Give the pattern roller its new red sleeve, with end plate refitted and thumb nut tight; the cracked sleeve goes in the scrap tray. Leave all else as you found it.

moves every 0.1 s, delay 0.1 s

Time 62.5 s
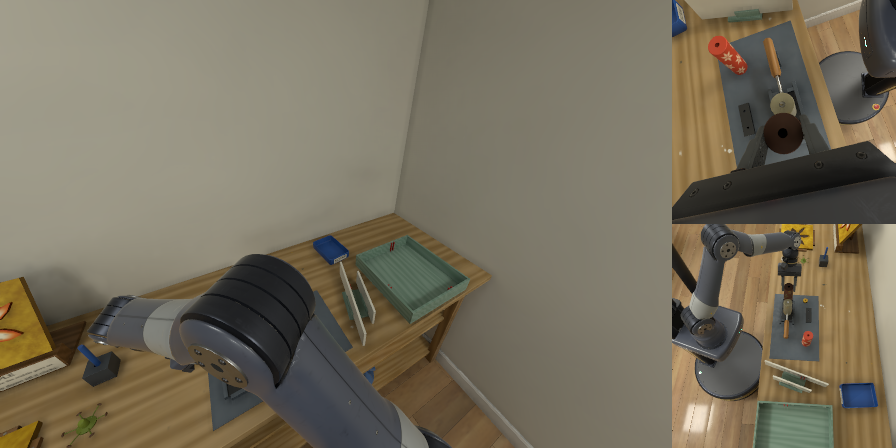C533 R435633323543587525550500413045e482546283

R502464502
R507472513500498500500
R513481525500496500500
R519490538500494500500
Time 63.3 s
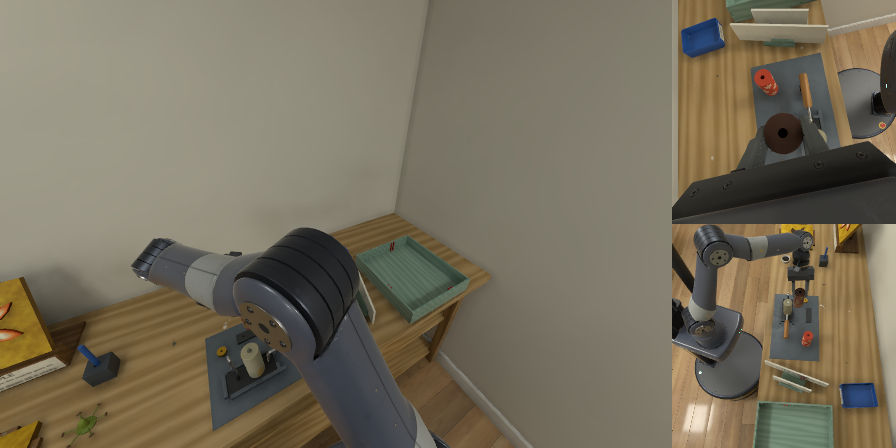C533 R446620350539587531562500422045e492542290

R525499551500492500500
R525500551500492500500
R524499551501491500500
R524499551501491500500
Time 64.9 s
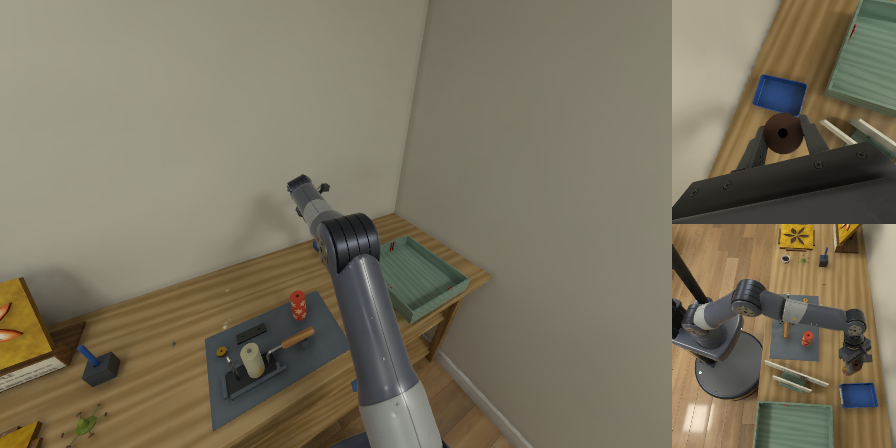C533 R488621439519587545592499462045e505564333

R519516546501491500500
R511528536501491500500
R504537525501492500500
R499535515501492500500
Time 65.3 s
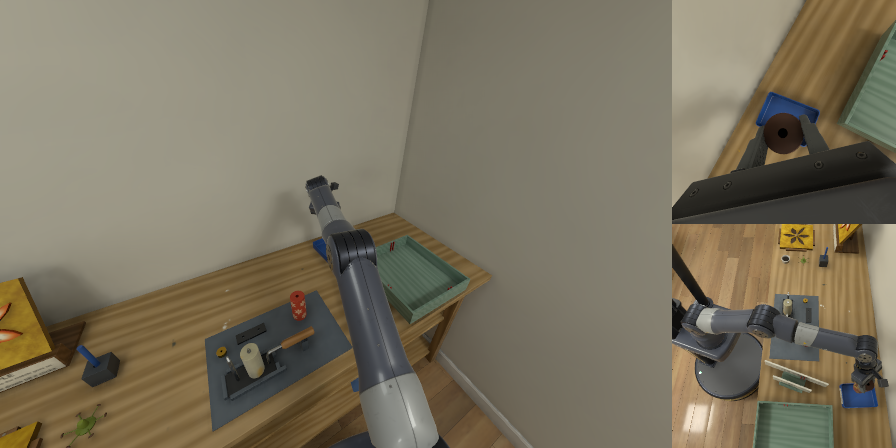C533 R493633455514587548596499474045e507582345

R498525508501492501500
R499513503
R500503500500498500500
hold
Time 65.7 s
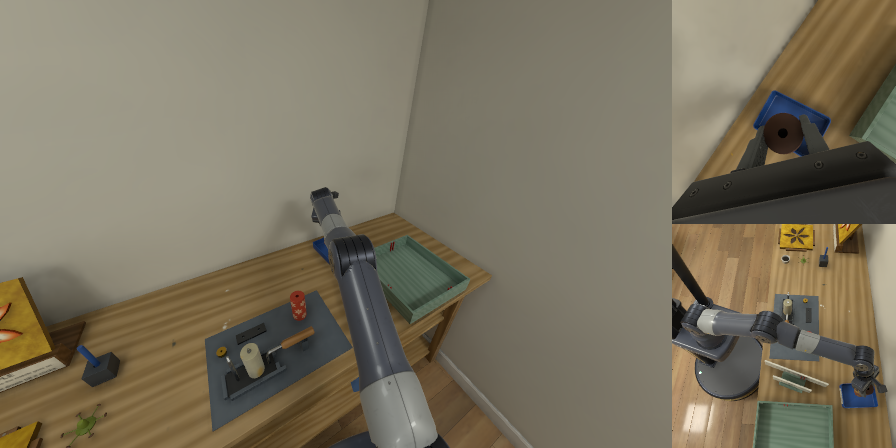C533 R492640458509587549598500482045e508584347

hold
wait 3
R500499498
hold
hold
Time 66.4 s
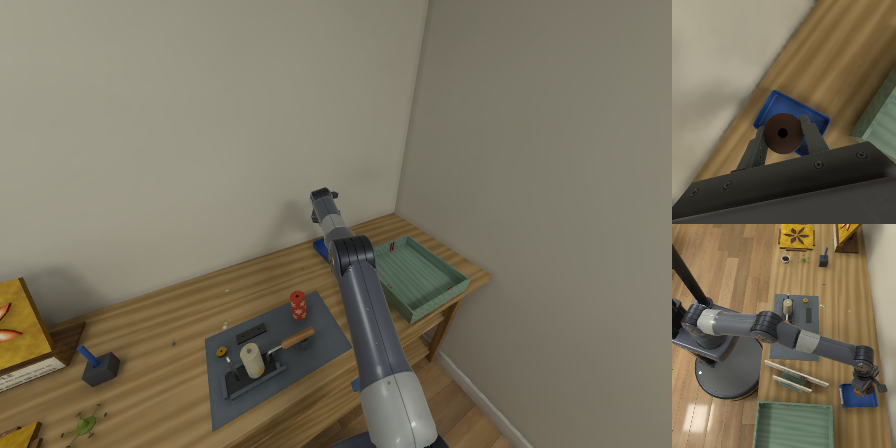C533 R492640457510587549598500481045e508584347

hold
R500509499
R500520499
R500528500
R500528500
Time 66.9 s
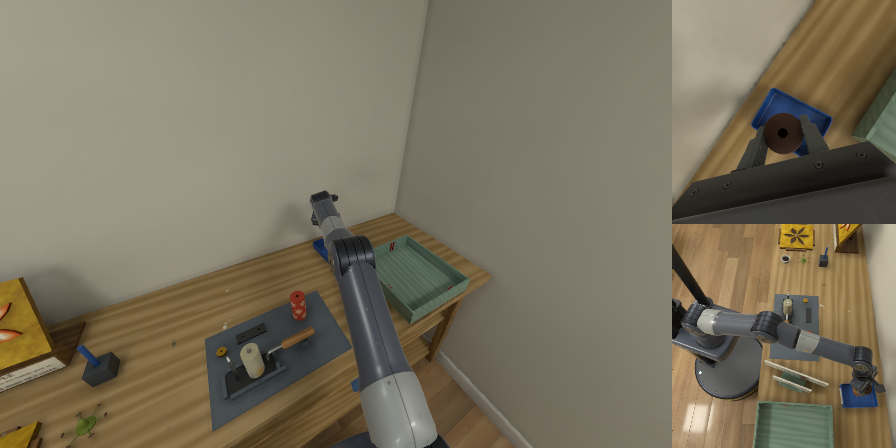C533 R492646458510587549598500481045e508586347

R500524499
R500517499
R500511499
R501506499
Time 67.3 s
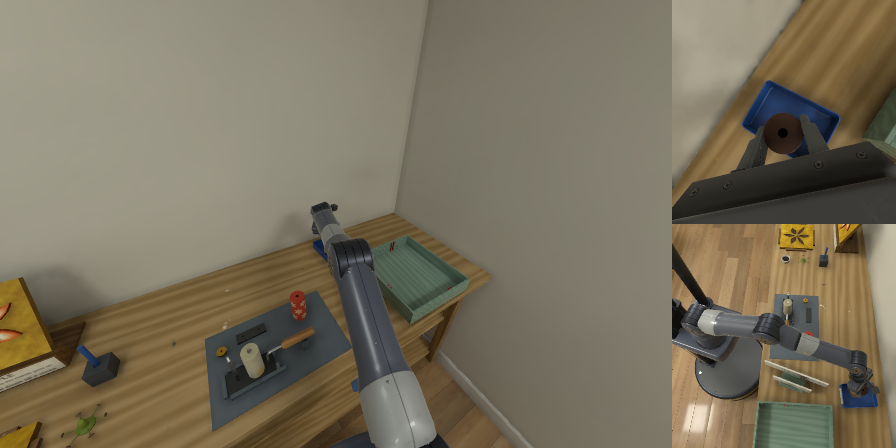C533 R492656458510587549598500481045e507589348

R501501499
hold
hold
R501501499500500500521
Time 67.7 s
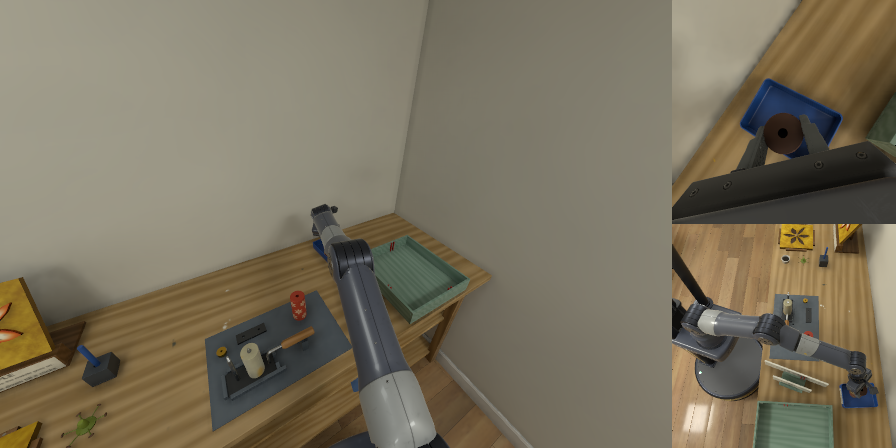C533 R492657458509587549598500481046e507589348

hold
hold
hold
hold
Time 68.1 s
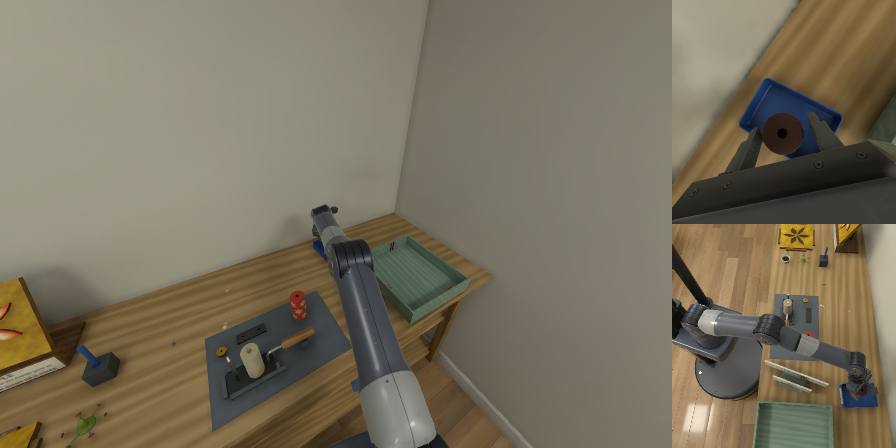C533 R492657458509587549598500481066e507589348

hold
R500492499500500500506
R500480499
R500469495499502500500
R498464488497505501500
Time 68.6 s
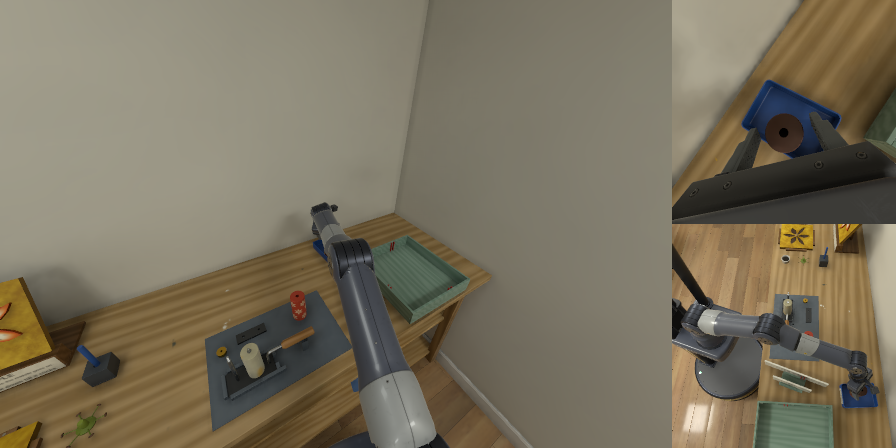C533 R492652457510587549598500481072e507586347

R494469475495508501500
R491485460494511502500
R488496450493513502500
R486500447492513503500
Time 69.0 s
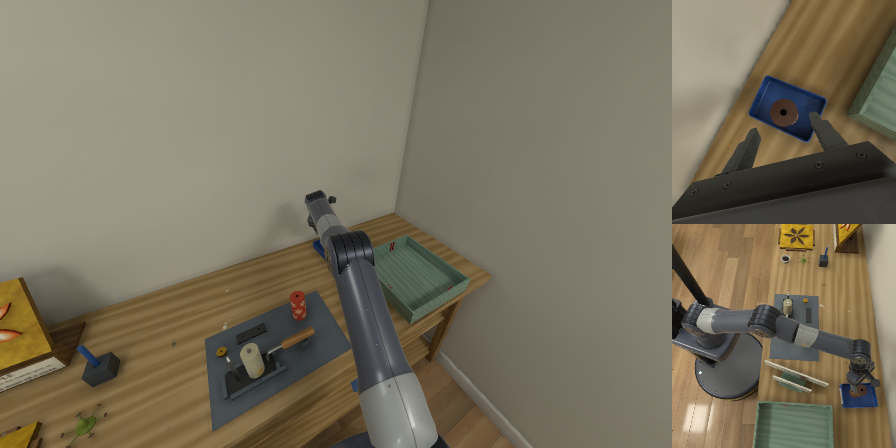C533 R489642445514590541595500468072e505573339

R486500448492513503500
R486500448492514504500
R486501447492514504500
R486501446492513504500
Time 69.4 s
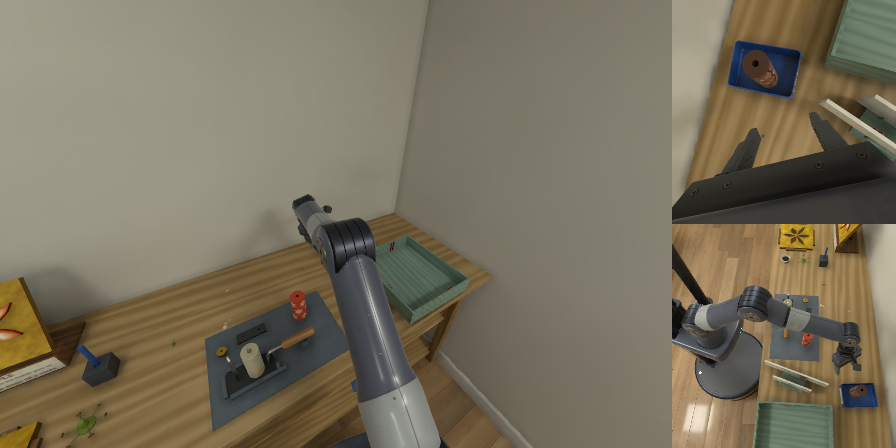C533 R482642423516595528586500450072e503561329

R485500447493513505500
R485500448493513506500
R485500448493514506500
R485500449493513505500
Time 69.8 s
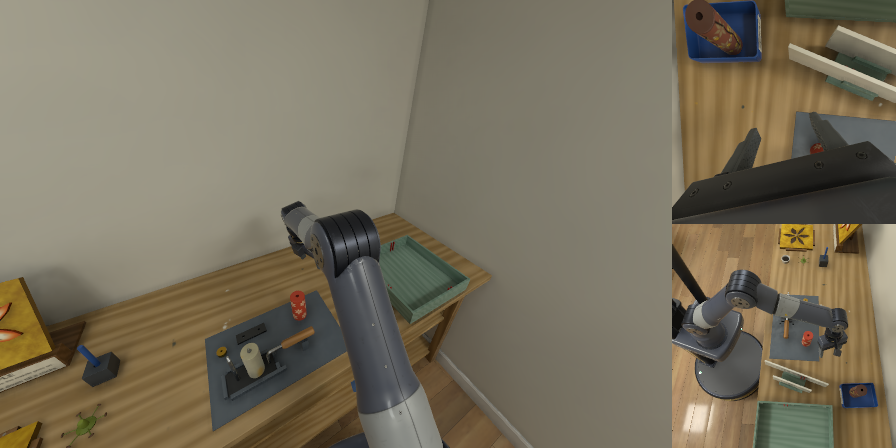C533 R475642400513598515575500434072e503552319

R485500451494513506500
R486501455494513507500
R489503463494513507500
R491506473495513507500
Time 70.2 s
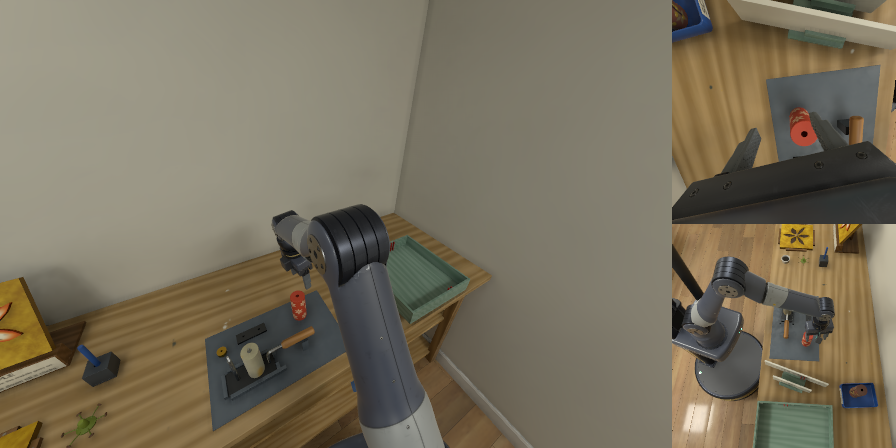C533 R469643380506600505560500420072e504546311

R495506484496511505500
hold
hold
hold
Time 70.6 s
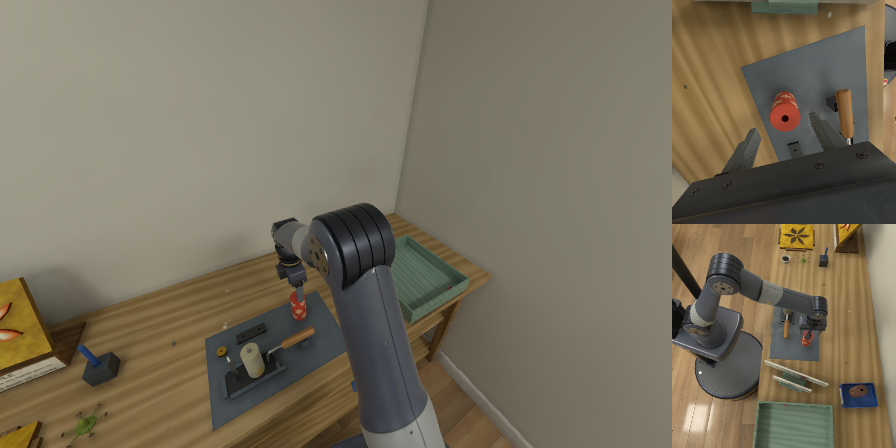C533 R468645374500600500550500413072e505545309

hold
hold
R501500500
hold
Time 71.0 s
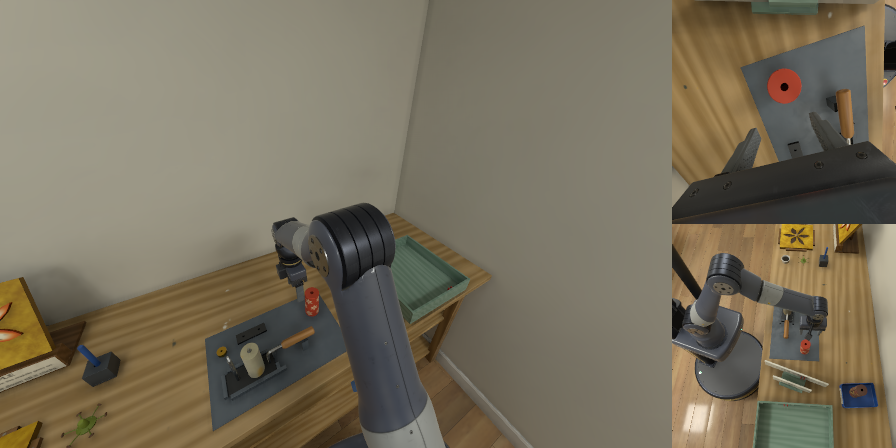C533 R467645374500600500550499413072e504545310

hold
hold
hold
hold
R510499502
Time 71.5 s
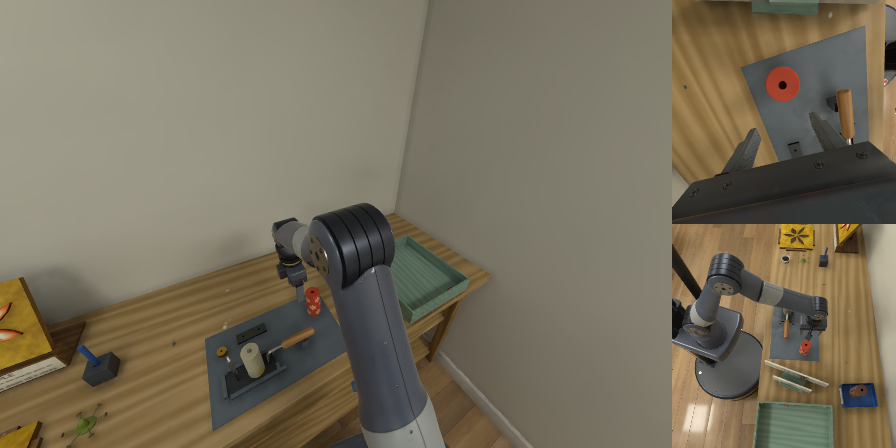C533 R467645375500600500550499414072e504545310

R519499504
R525499506
R525500506
R521500505
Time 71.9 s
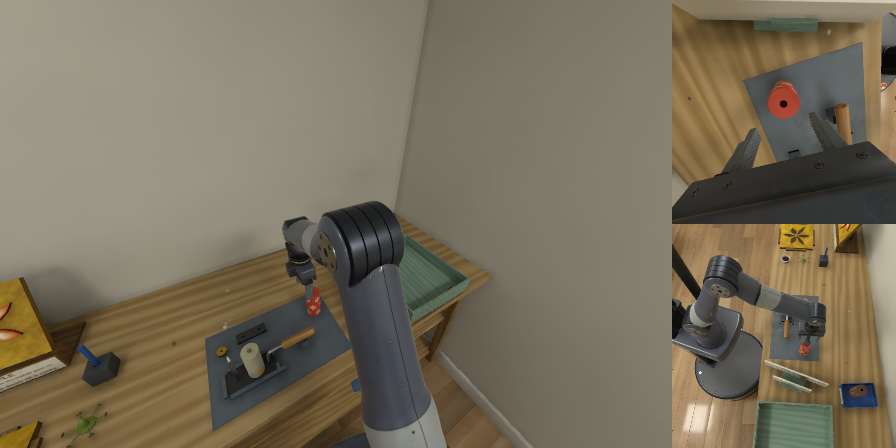C533 R476645377500600500550499413072e508545311

R515499503
R508499501
hold
hold
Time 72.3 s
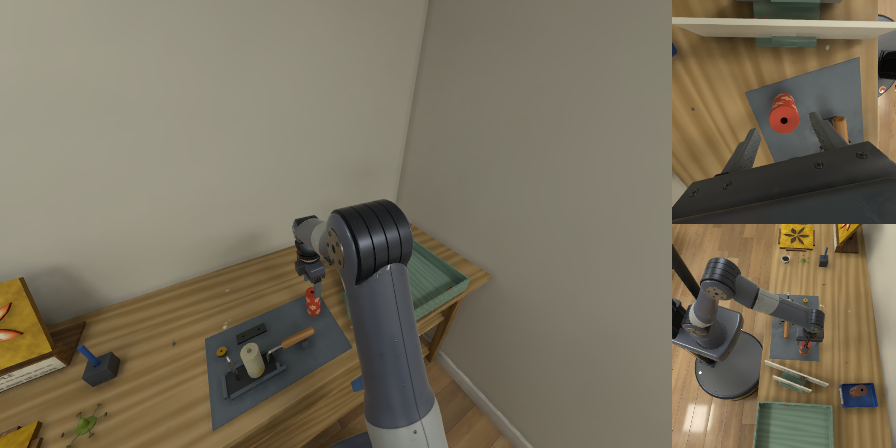C533 R481645378500600500550500413072e510544310

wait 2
R500507499500500501490
R500515499
R501520500
R501521500
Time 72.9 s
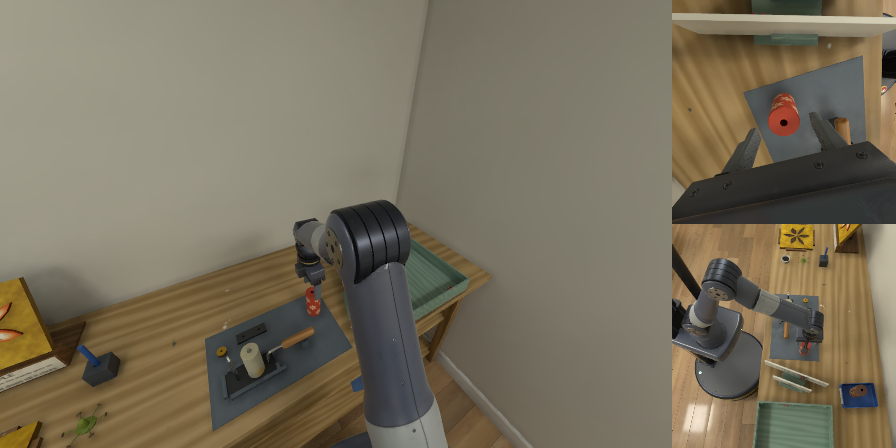C533 R481650378500600499550500413072e510546312

R501518499
R501512499
R501506500
hold
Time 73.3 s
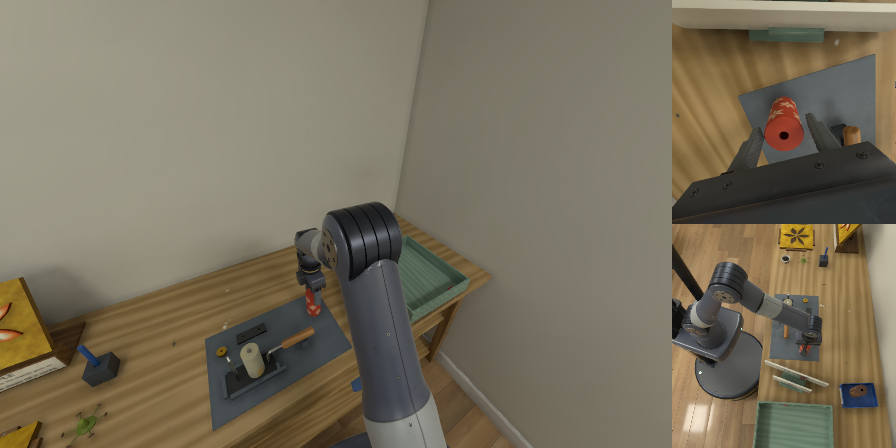C533 R480657378500600500550500413062e508548315

hold
R501499499501500500472
hold
R500499499500500500500
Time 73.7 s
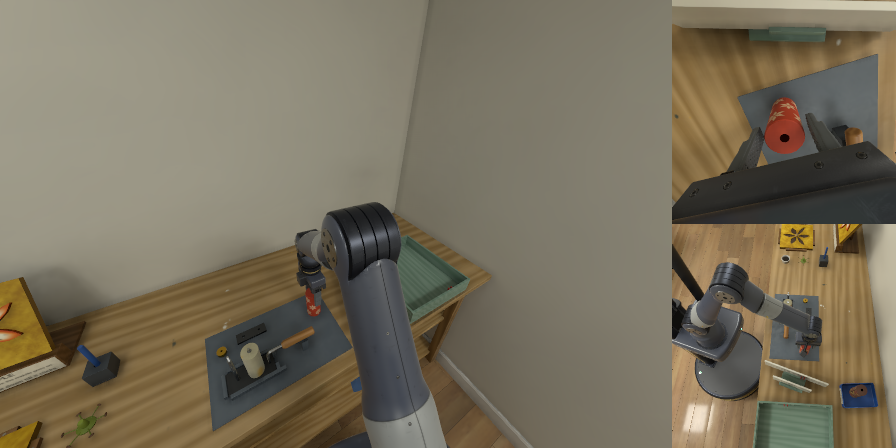C533 R480657378500600500550500413051e508547315

hold
hold
hold
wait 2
R501486499
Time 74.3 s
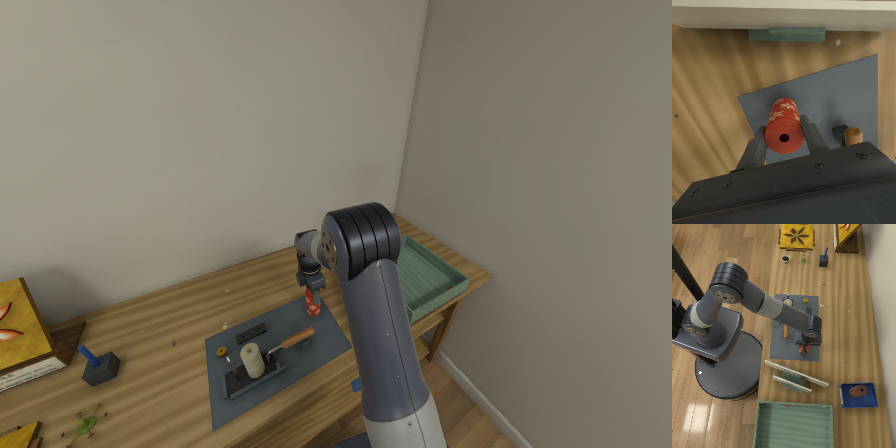C533 R480657378500600500550500413047e508548315

R501471499
R501457499
R500450498
R496446494
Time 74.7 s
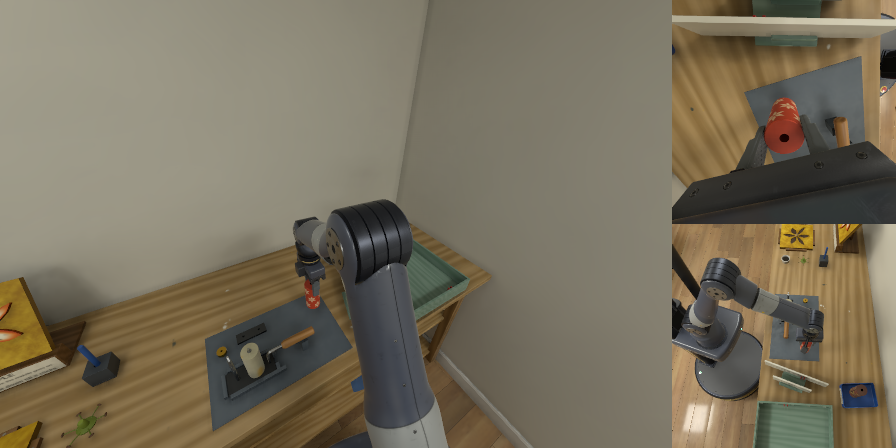C533 R480640378500600500550500413047e511543308

R491450488
R482460477
R474470468
R469484462
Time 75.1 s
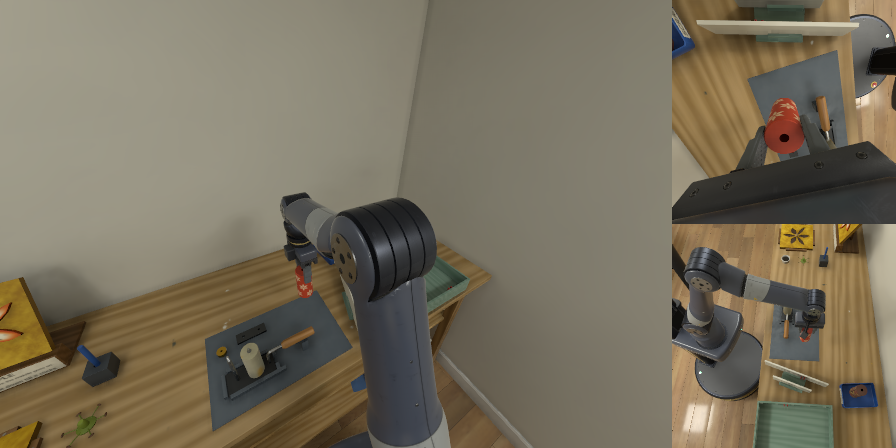C533 R470622367500600500550500413047e512538298

R467494459
R466499458
R466500459
R466499459
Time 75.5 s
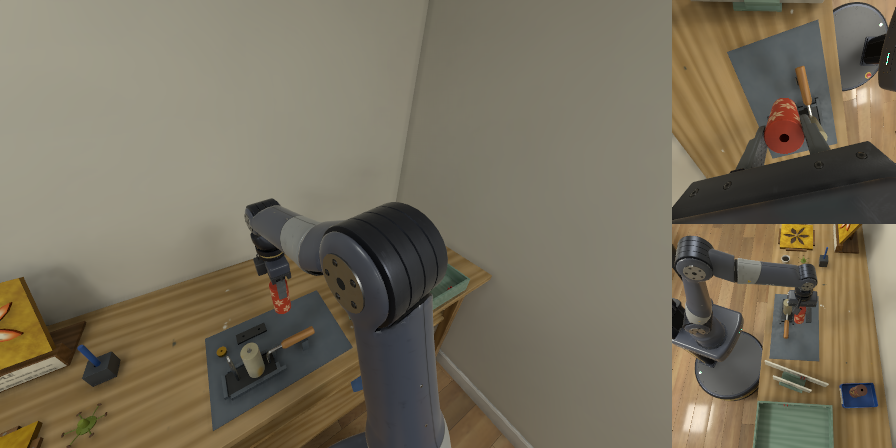C533 R458621351500600500550500413047e510535289

R466499459
R466499458
R466500459
R469500463
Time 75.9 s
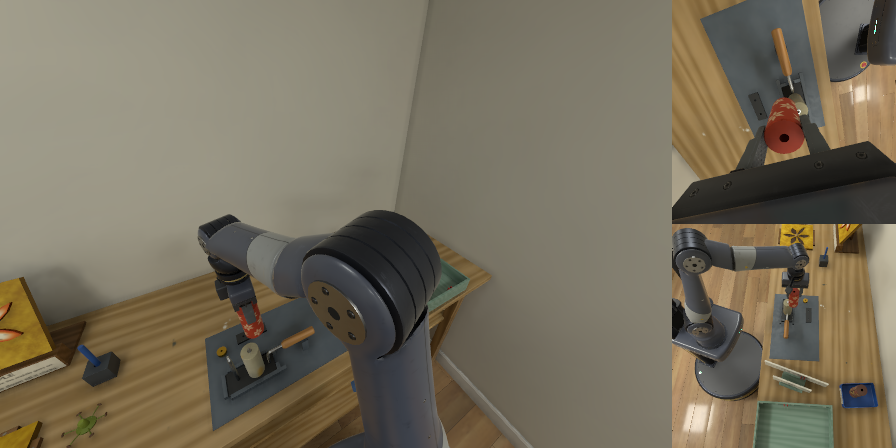C533 R442621333500600501550500413047e507535284

R474501468
R481504476
R489506486
R496504494
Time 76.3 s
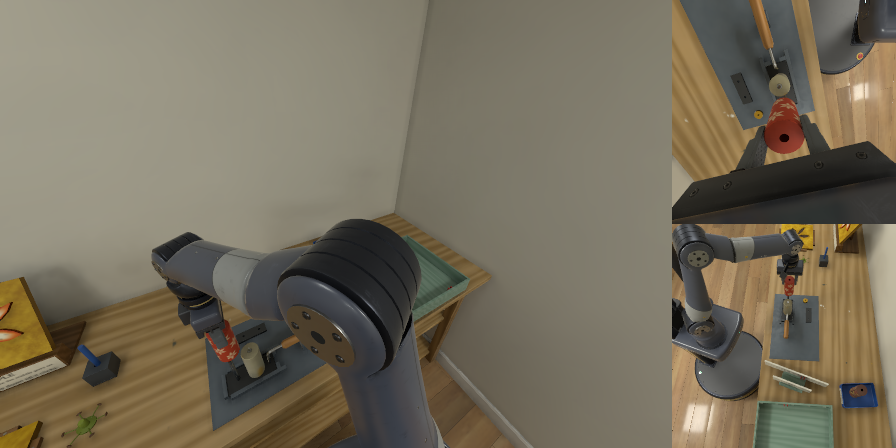C533 R433623322500600500550500413047e503536282

hold
R501499500
hold
R501500500
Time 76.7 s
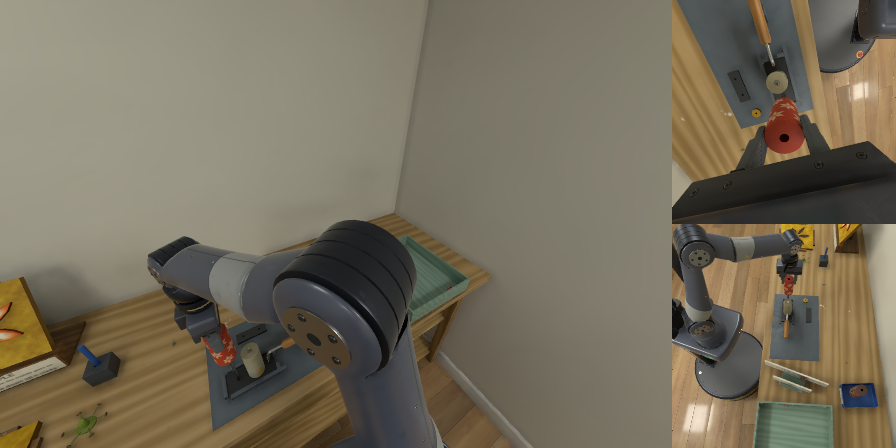C533 R433623322500600500550500413047e503536282

R502504500
R503508500
R502509500
R501509501
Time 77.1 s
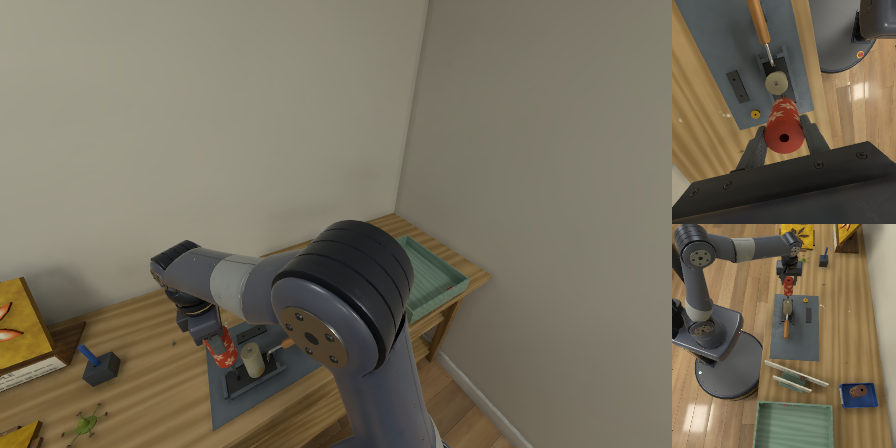C533 R433627322500600500550500413047e502536282

R501507500
R502505500
R502504500
R501504500
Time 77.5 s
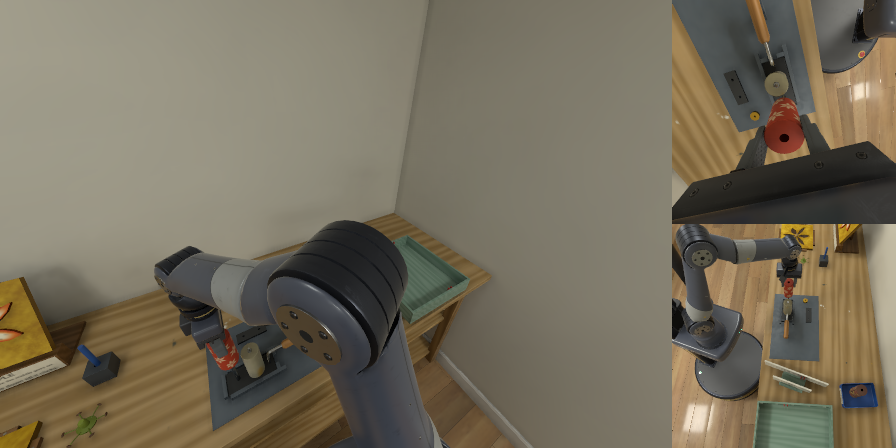C533 R433630322500600500550500413047e501537283

R501503500
R501502500
R501501500
R501501500
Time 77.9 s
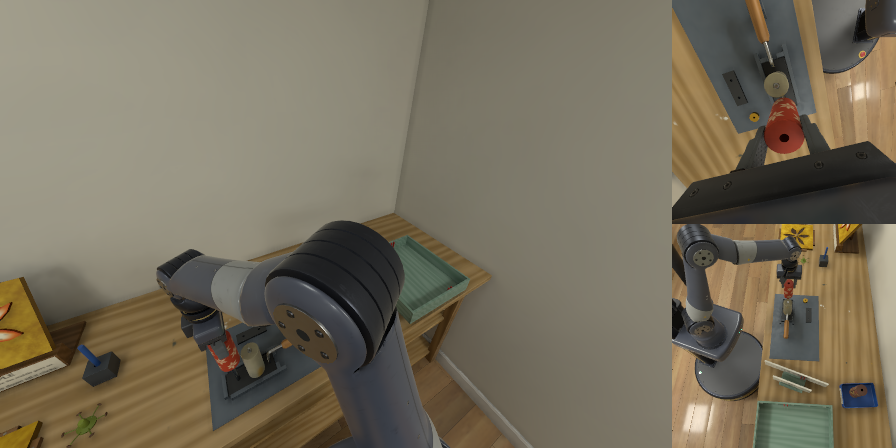C533 R433631322500600500550500413047e501537283

hold
hold
hold
R501509499
R501520500
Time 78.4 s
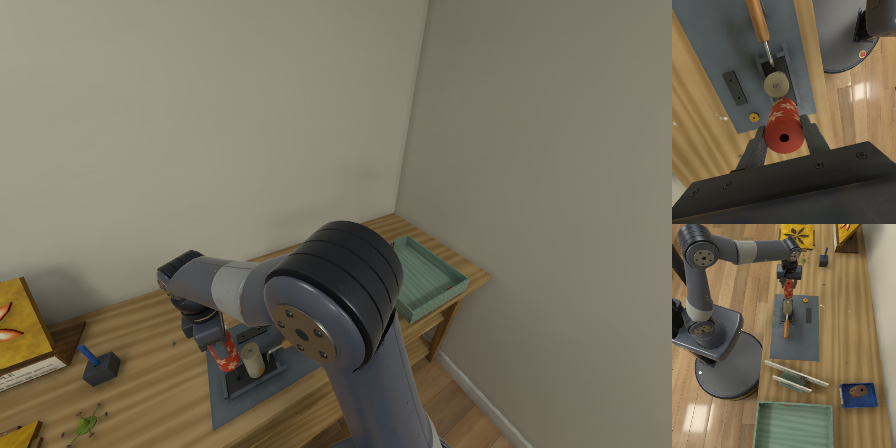C533 R433634322500600500550500413047e500537284

R501528500
R501531500
R501531500
R501529500
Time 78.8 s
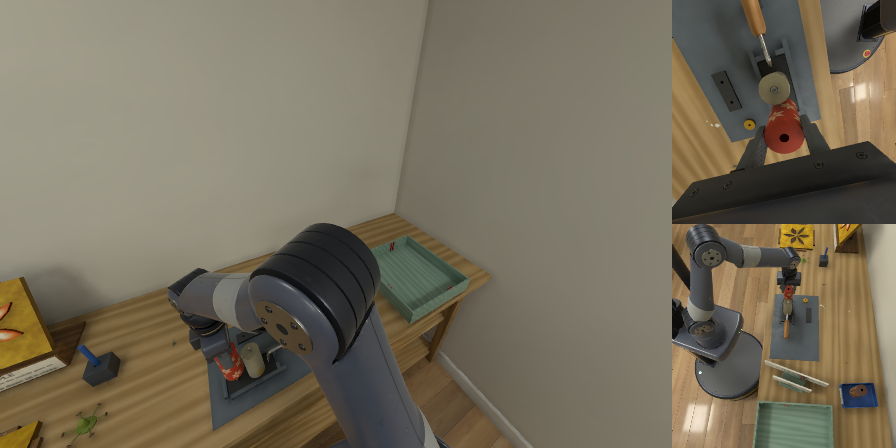C533 R433646322500600500550500413047e495540287

R502524500
R502518500
R501510500
R501505499
